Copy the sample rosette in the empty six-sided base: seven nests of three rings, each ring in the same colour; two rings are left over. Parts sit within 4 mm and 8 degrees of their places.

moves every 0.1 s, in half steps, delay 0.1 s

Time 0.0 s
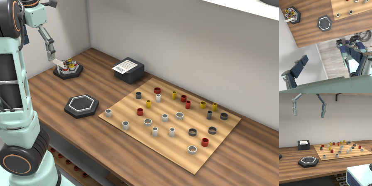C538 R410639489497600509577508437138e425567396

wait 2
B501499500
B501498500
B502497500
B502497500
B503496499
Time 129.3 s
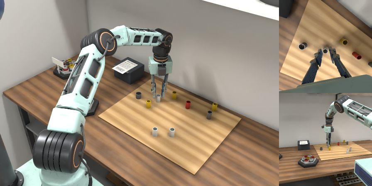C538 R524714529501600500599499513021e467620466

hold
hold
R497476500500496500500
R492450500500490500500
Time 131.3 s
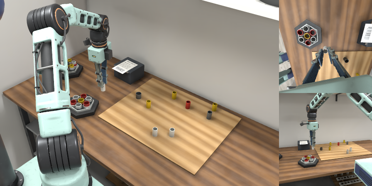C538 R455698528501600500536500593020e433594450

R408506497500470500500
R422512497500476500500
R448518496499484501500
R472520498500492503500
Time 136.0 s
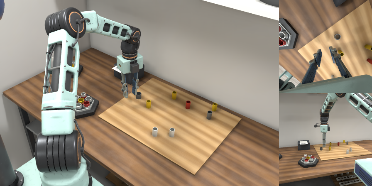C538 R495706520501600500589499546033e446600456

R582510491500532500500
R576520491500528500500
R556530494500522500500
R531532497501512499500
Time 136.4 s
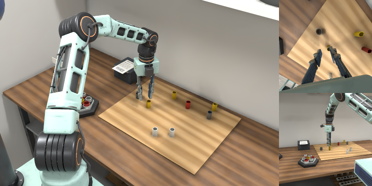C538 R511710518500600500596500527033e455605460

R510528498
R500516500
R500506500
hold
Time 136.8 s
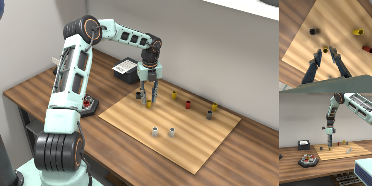C538 R512715518501600500597499525033e456607461

hold
R499500501500500500482
hold
hold
hold
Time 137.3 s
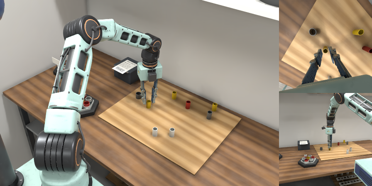C538 R512714518501600500597499525021e456607461

hold
hold
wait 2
R497478500500504500500
R492454500500508500500e484482490
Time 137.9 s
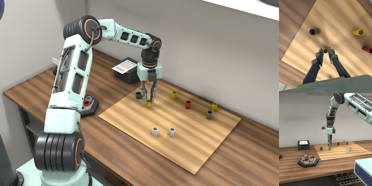C538 R512714518501600500597499525020e456606460

R472436503500514500500e470474485
R448436505500520500500e459468479
R422446505499524499500e445468477
R405462505499528501500e436476480
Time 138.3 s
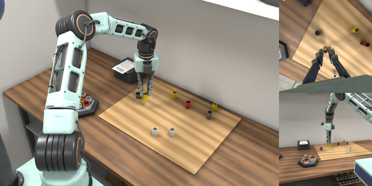C538 R504701519501600501599499512020e446599456

R398482507499532501500
R397492505499534501500
R395496507500536500500
R398500507500536500500
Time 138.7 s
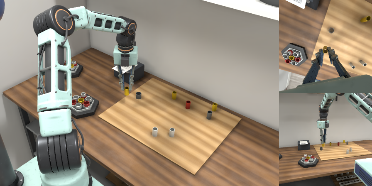C538 R482697520501600501599499488020e432596452

R397502508499536501500
R397500508499534501500e439506485
R394500505499534501500
R394502505500534500500
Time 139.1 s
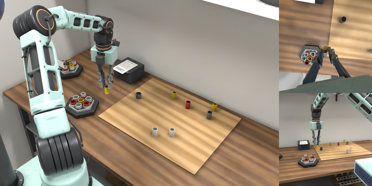C538 R459697522501600500593499462020e419596448

R398504507500530500500
R400506508500528500500
R411508505500522500500e455516489
R429512504501516501500e463516492
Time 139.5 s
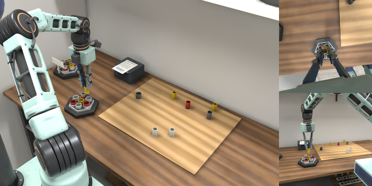C538 R437698524502600500582499443020e408599445

R455516503500512503500
R477520503
R492514500
hold
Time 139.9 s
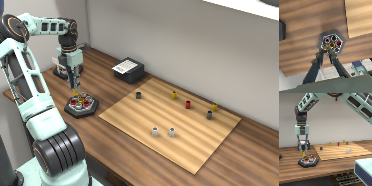C538 R428702525501600500578500437020e405602445

hold
hold
R500504500
R500510500
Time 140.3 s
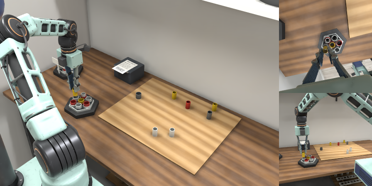C538 R428702524500600500578500437020e405602445

R500512500
R500510500
R500510500
R500514500
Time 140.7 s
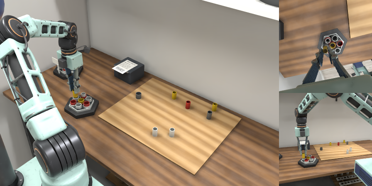C538 R428704524501600500578500437020e405602446

R501520501
R503524500
R503524500
R500522500
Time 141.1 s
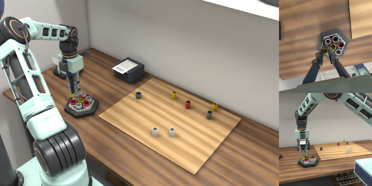C538 R428709525500600500578500437020e405604447

R500514500
hold
hold
hold
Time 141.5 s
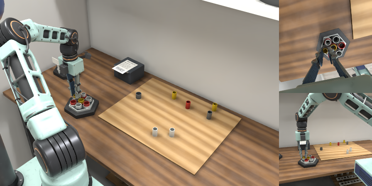C538 R428711524500600500578500437020e405605448

R500500500500500500513
hold
hold
hold
hold
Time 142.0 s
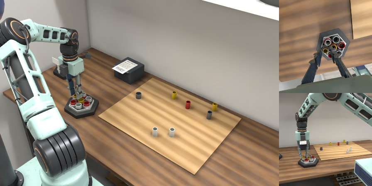C538 R428711524500600500578500437033e405605448

hold
R508484494
R521472487
R549474473e513472484
R576488457e521468484
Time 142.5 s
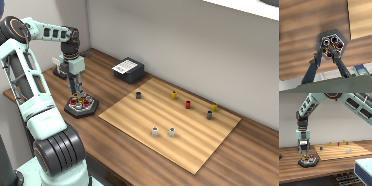C538 R432707522500600501578500437033e407601445

R590494448e531466485
R594498447e537468488
R596498445e538472492
R594500447
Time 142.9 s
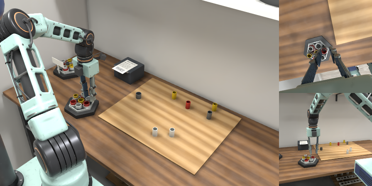C538 R451706511500600501578500437033e414594443

R593500448
R593500448
R593500448e540486500
R593500448e540488502
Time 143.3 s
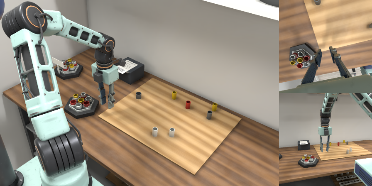C538 R472706499500600501578500437033e424589442

R594500447e545490502
R593498448e547490504
R594500447e551494505
R594502447e552496506
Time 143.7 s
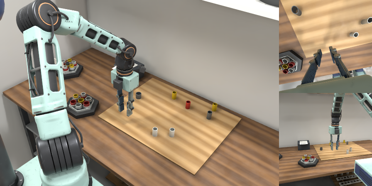C538 R492706487500600500578500437033e435587443

R594506447499498499500e552502509
R589510449e552506512
R573520460e550510515
R558528470e543514516
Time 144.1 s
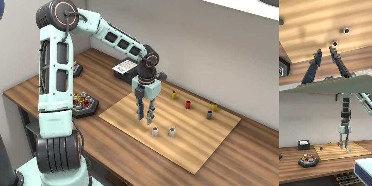C538 R511708476500600500578500438033e447588445

R532532484e526516517
R511530494501500499500e511514514
R501518499
hold
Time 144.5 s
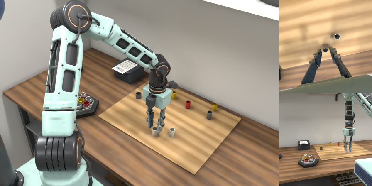C538 R517714472500600500578500438033e452591448

hold
hold
R500500500500500500483
hold
hold
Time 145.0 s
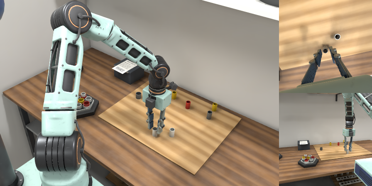C538 R517715472501600500578499438028e451591448

hold
hold
hold
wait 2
R496476501500498500500
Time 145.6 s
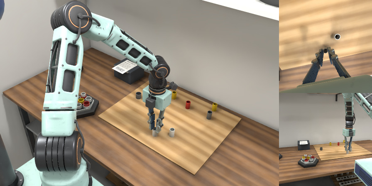C538 R517715472501600500578499438020e451591448

R490452504500494500500
R472436514500486500500
R449432526500480500500
R424446535497476500500e450472462
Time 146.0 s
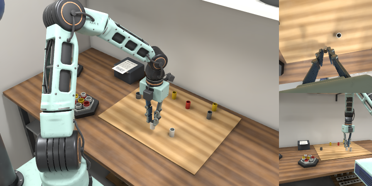C538 R511702476501600501584500445020e446584440

R410466541499472501500e449482469
R404484546500470500500
R402492546500468500500
R400498545499466501500
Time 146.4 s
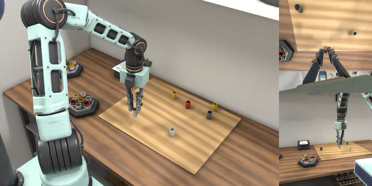C538 R491697485502600500594499465020e435581434

R399500546500464503500e466500492
R402500546501464501500
R399502546500464500500
R403502545500466500500
